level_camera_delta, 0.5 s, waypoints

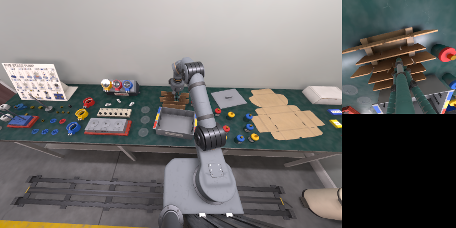R 48 715 660, 0 100 0, 91 0 40, 8. Base. Head 0 54. Camera 764, 0 81 58, 100 0 0

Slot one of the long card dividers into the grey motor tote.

R500479500500500500492 E499500
